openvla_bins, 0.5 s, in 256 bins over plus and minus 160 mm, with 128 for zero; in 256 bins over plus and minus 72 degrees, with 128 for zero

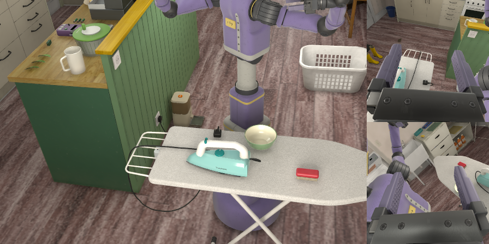R 3 -554 1784, 73 43 -54, -61 75 -23, 68. L 394 -435 1582, -98 8 16, 8 -59 81, 68. Camera 2194, -9 -78 -61

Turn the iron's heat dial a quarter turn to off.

128 135 133 128 128 128 255 129 135 133 128 128 128 255
